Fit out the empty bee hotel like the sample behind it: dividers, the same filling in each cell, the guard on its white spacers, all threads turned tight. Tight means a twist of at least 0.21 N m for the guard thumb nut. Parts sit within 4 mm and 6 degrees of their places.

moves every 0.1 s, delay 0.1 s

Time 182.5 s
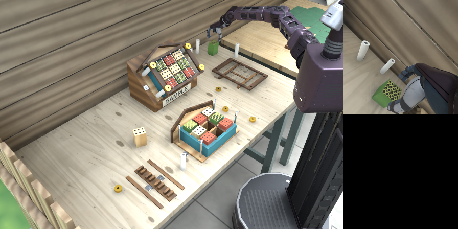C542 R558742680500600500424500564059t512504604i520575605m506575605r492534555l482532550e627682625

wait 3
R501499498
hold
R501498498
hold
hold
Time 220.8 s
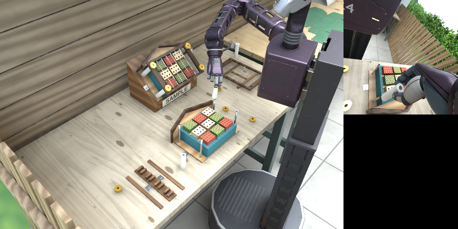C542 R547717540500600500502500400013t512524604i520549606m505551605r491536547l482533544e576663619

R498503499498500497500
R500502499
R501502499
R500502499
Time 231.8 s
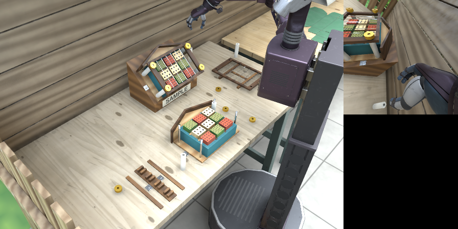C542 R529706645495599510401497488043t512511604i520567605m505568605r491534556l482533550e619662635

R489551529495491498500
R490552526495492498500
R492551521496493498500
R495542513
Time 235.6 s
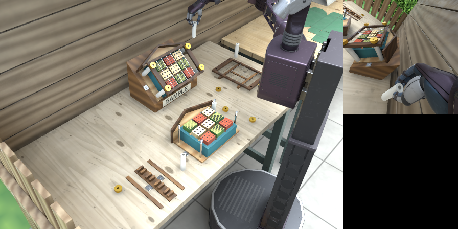C542 R528702645500600501406500466013t512524604i520550606m505550605r492533549l482534544e611665634

R513500439499498500500e521495501
R511500438499498500500
R510501438499498500500r500501499l500501499
R508501437499497500500
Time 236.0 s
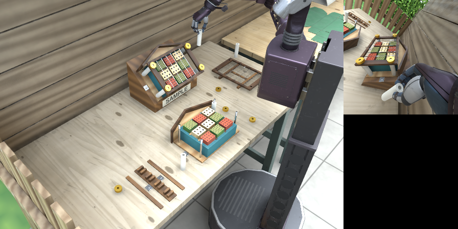C542 R533701622500600501407500464013t512524604i520550606m505550605r492534548l482534544e619663635

R506500438499497500500
R504500437499497500500e487488496
R503500437e481482493
R500500437499497500500
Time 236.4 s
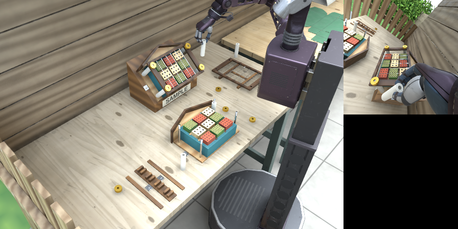C542 R535701598500600500408500460013t512524604i520550606m505550605r492535548l482535543e617660634

R497500438500497500500r500501499
R494500439500497500500
R491500439499497500500
R488500438e452480474
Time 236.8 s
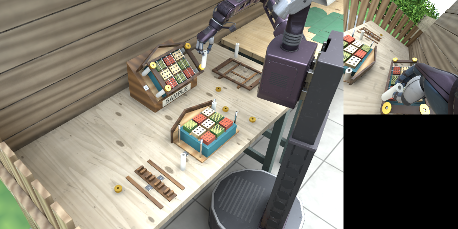C542 R535701574500600501410500457013t512524604i520550606m505550605r492536547l482535543e604652629

R486500440500498500500e451480468
R484499441500498500500e452483464
R482499441499497500500e453489461
R480500441e455492458
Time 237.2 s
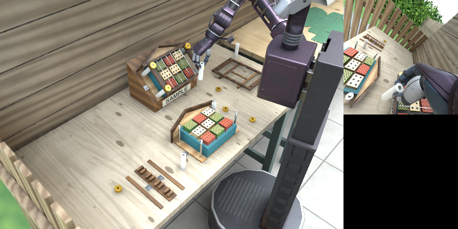C542 R529701550500600501411501454013t512524604i520550606m505550605r492536547l482535543e585644617

R478500442500498500500e458494454
R477500443500498501500t503513496e462497452
R476500444500498501500e466500451
R474501444499498501500
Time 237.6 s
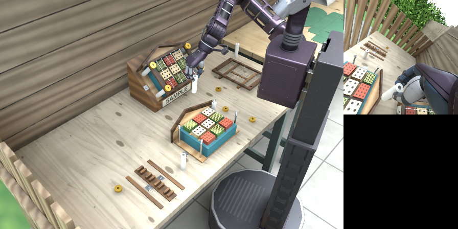C542 R521701527501600501412501452013t512524604i520550606m505550605r492536547l482535543e568642599

R473504445500498501500e467520454
R475514450500498501500e466539461
R479527458e469553470
R485535472499499501500e477553480
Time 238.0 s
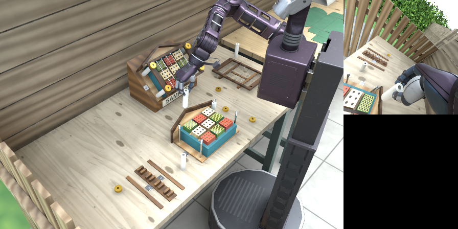C542 R511703506500600501414501449013t513525604i520551606m505550605r492536547l482535543e554649580

R493533487e487541492
R498523497e494524498
Re498510501
hold
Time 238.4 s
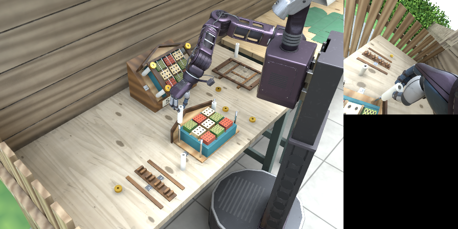C542 R507715498500600500414500448013t513525604i520551606m505550605r492536547l482535543e548665575

hold
hold
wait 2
R501500501
hold
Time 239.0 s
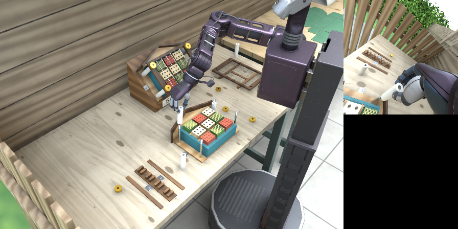C542 R507716499500600500414500448013t513525604i520551606m505550605r492536547l482535543e548666575

hold
R501500500
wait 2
Rt502512497i498491497m500496499l501499501
Ri499493498
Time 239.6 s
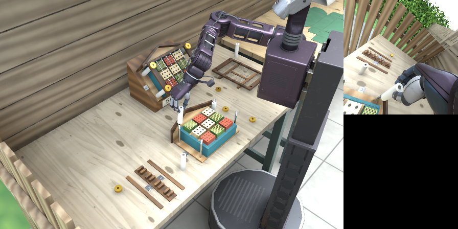C542 R507716499500600500414500448013t513525604i520551606m505550605r492536547l482535543e548666576

hold
Rl501499501
hold
Rt501512497l501499501
hold
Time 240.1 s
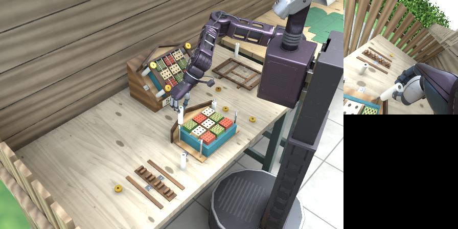C542 R507716499500600500414500448013t513525604i521551606m505550605r492536547l483533544e548666576

hold
hold
R500501500499500500500
R498503500497500500500e500511506
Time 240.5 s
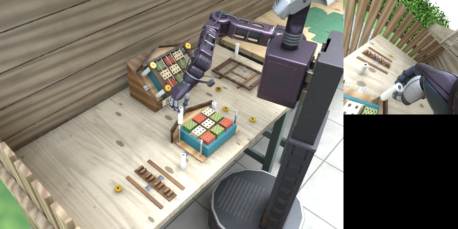C542 R507716499500600500414500448013t513525604i521551606m506550605r492536547l483533544e548666576

R498504500495500500500e499516506
R499503500e499514504
R500502500e499512502
R500503500e499508500
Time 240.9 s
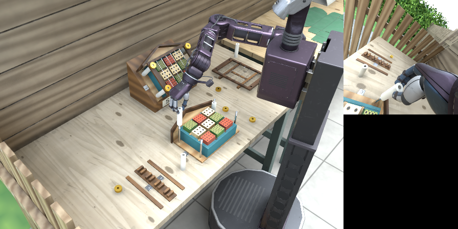C542 R506717499500600495414497448013t513525604i521551606m505550605r492536547l483533544e548670578

hold
R501502499
R501503499
R501505499
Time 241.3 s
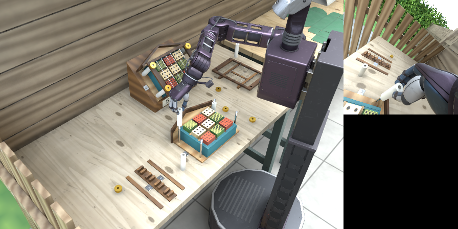C542 R506718499500600495414497448013t513525604i521551606m506550605r492536547l483533544e548672578

R501505500
R501504500
hold
hold
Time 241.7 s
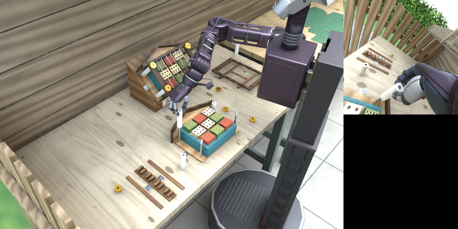C542 R506720499500600495414497448013t513525604i521551606m506550605r492536547l483533544e548674578

hold
R500512499
R500525499
R501536500
R501539500e503551501
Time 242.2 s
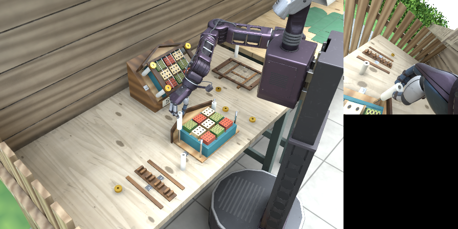C542 R506723499500600495414497448013t513525604i521551606m506550605r492536547l483533544e547677578

R501538500e506562499
R501535500e507550498
R501526500e506529498
R501518499e504518498
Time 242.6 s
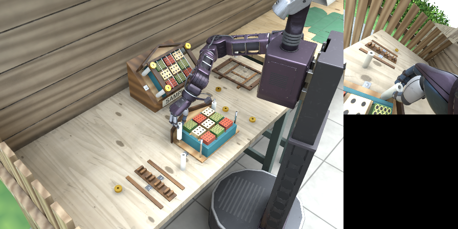C542 R506740499500600495414497448013t513525604i521551606m506550605r492536547l483533544e549696578

R501509499e503510499
hold
hold
hold
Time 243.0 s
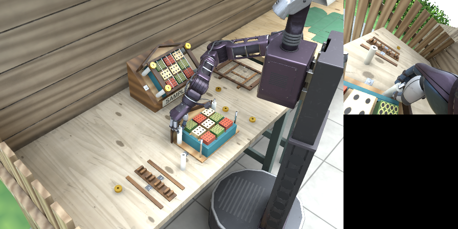C542 R506745499500600495414497448013t513525604i521551606m506550605r492536547l483533544e550701577

R500500500t501509498i499494499m500497499l500499501
R500501500t500503500i500498500m500499500l500500501
R500500500t500499500i500501500m500501500l500501500
R501498499t500497500i500504500m500503500l500501500
R500488499t500495499i500505499m500505499
R500477499t500484499i499516498m500517499r500500503l500500501
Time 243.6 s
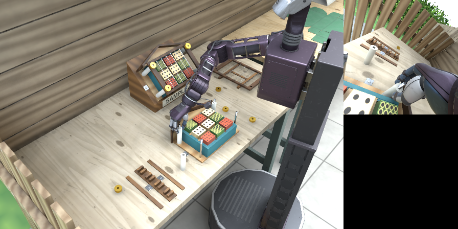C542 R506744499500600495414497448018t513522605i521553606m506552606r492536547l482533544e550701577

R500469500500501500500t500489500i499514499m500515500r500499503
R499466504500503500500t500493500m500511500r500498506l500500503e494472502
R492466517501507500500i499503500r500499504l500500503e496464510
R484470532501511500500e500463518
